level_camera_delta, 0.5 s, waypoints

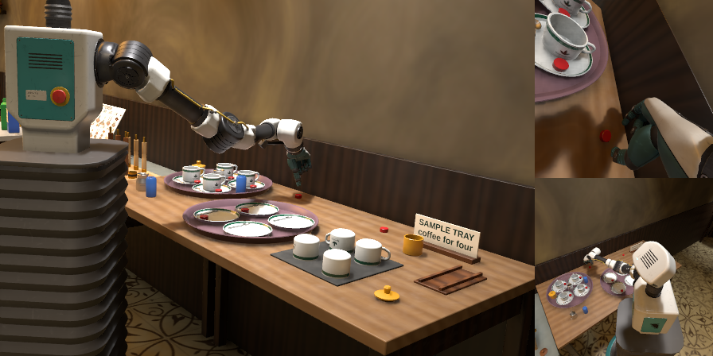R 135 460 2030, 25 97 -3, 9 1 100, 27, tips 15 18 124, 15 76 125, 7 43 74, -10 40 66, -21 39 60. Base. Camera 1320, 1 22 98, 100 -5 0

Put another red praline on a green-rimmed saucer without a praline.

R499525500500500500500t500500500m500500499r500500499l500500500 B500500500
